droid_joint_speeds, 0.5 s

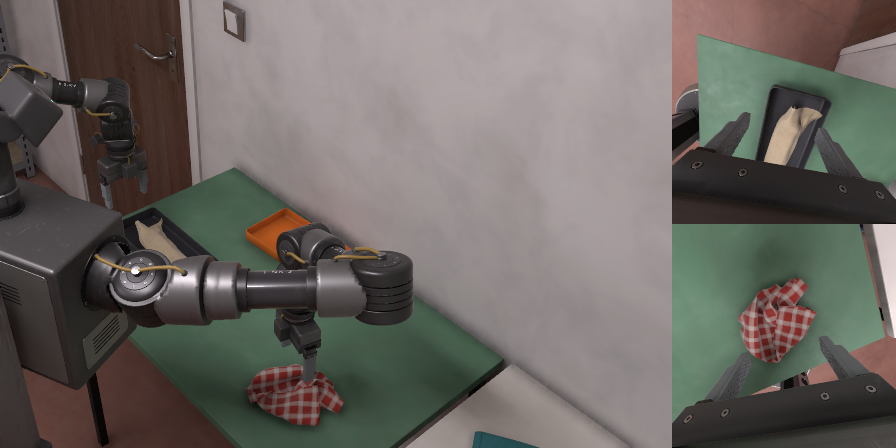R joints 113 71 -130 139 -73 -9 12, 314 -415 922, 0 0 -100, -62 -79 0, 94. L joints 98 18 -119 72 -67 15 34, 620 217 913, 0 0 -100, 93 -37 0, 90. Torso joints 756. Base. Camera -749 -922 2182, 73 30 -61, 41 -91 5

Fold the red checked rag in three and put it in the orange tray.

[-0.77, 0.23, 0.24, -0.37, 0.33, -0.34, 0.45, 0.67, 0.00, 0.00, 0.00, -0.01, 0.00, 0.00, 0.00, 0.19, 0.002, 0.000, 0.000, 0.000]
